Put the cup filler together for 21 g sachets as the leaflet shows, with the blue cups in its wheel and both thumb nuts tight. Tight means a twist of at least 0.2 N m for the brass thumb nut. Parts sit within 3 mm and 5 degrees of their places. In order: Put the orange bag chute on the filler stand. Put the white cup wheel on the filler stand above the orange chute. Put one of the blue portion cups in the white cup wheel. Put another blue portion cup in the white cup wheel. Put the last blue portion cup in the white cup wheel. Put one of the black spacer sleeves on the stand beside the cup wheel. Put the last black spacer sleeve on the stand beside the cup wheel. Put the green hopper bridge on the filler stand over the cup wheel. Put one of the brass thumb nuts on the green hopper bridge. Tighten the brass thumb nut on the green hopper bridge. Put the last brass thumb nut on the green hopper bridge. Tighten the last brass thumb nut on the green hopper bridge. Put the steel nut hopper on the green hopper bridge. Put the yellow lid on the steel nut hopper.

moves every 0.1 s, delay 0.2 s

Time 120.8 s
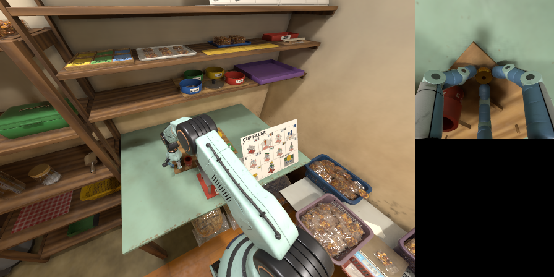C544 R449688383500600500439500579032t500475646i520512646m479512646e492572329 E476544

Rt500504500i496497500m504497500
Rt500505500i496497500m505497500
Ri495497500m505497500
Rt500502499i497498498m503498498
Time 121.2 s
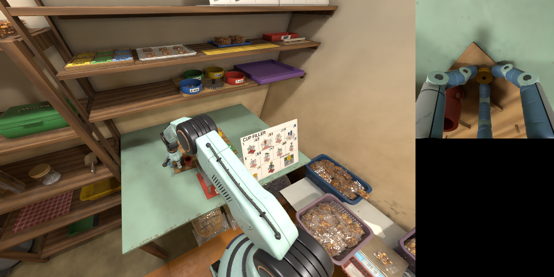C544 R449688383500600500439500579024t500480647i517510647m483510647e492572329 E476544

Rt500506497i491495495m509495495
Rt500511494i485492491m515491491
Rt500513494i484491491m517491491
Rm516491491
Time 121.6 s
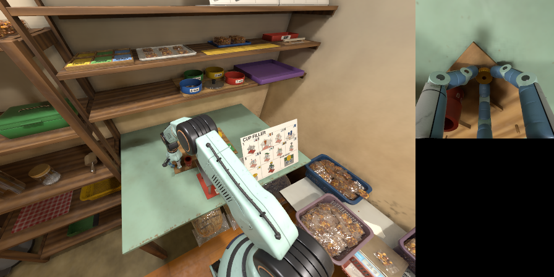C544 R449688383500600500439500579021t500480646i516509646m484509646e492572329 E476544

hold
hold
R500496500
R501490500500499500500
R505482498499495499500
